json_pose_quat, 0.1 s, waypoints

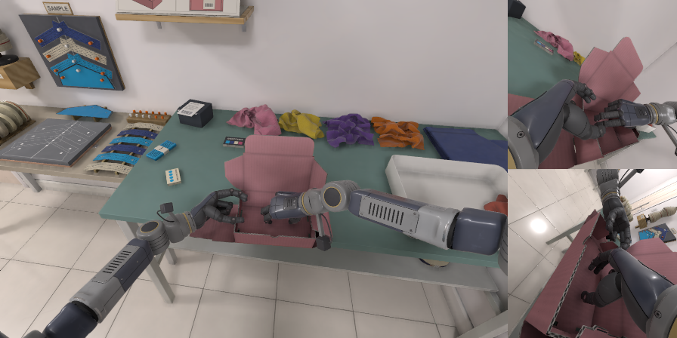R 566 -4 819, 37 4 -93, -1 100 4, 46, tips 14 17 125, 23 78 125, 6 77 125, -10 40 66, -22 39 60. L 551 110 873, 6 -99 -12, -100 -5 -8, 58, tips 16 -9 125, 24 -82 125, 7 -83 125, -10 -40 66, -22 -39 59. Base. Head 8 42. Camera 111 11 1422, 74 10 -67, 14 -99 0
{"right": {"position": [0.566, -0.004, 0.819], "rotation": [0.187, 0.000, 0.982, 0.022], "gripper": 0.046, "thumb": [0.014, 0.017, 0.125], "index": [0.023, 0.078, 0.125], "middle": [0.006, 0.077, 0.125], "ring": [-0.010, 0.040, 0.066], "little": [-0.022, 0.039, 0.060]}, "left": {"position": [0.551, 0.110, 0.873], "rotation": [0.436, 0.522, -0.534, 0.502], "gripper": 0.058, "thumb": [0.016, -0.009, 0.125], "index": [0.024, -0.082, 0.125], "middle": [0.007, -0.083, 0.125], "ring": [-0.010, -0.040, 0.066], "little": [-0.022, -0.039, 0.059]}, "base": [0.000, 0.000, 0.000], "head": [0.140, 0.732]}

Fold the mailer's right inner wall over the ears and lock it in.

{"right": {"position": [0.566, -0.004, 0.806], "rotation": [0.182, -0.002, 0.983, 0.022], "gripper": 0.045, "thumb": [0.021, 0.021, 0.125], "index": [0.026, 0.082, 0.126], "ring": [-0.010, 0.040, 0.067], "little": [-0.021, 0.039, 0.060]}, "left": {"position": [0.553, 0.109, 0.869], "rotation": [0.438, 0.524, -0.533, 0.500], "gripper": 0.057, "thumb": [0.015, -0.011, 0.125], "index": [0.024, -0.080, 0.125], "middle": [0.006, -0.080, 0.125], "ring": [-0.010, -0.041, 0.066], "little": [-0.021, -0.039, 0.060]}, "head": [0.139, 0.731]}
